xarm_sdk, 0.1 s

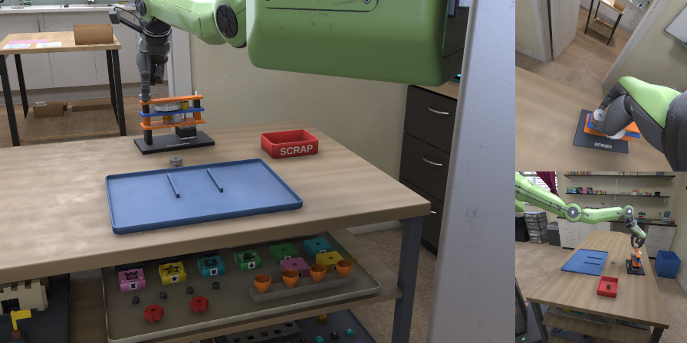R 713 -400 985, 2 18 -98, 67 -73 -12, 10, tips 15 29 124, 16 65 125, 7 44 66, -10 41 57. Base. Camera -135 445 1245, 51 -78 -36, -84 -54 -1
arm.set_servo_cartesian([713.0, -399.9, 985.3, -173.3, -7.6, 41.9])
arm.set_gripper_position(92)
arm.move_thumb(14.5, 29.1, 124.0)
arm.move_index(15.7, 65.2, 125.0)
arm.move_middle(6.6, 43.9, 65.6)
arm.move_ring(-9.7, 41.2, 57.3)
base.move(0.0, 0.0, 0.0)

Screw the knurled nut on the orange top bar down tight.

arm.set_servo_cartesian([711.0, -400.6, 985.0, -173.3, -20.1, 23.3])
arm.set_gripper_position(0)
arm.move_thumb(16.9, 41.6, 120.6)
arm.move_index(17.0, 53.5, 121.7)
arm.move_middle(6.6, 43.9, 63.7)
arm.move_ring(-9.7, 41.3, 56.8)
base.move(-0.1, 0.0, 0.0)
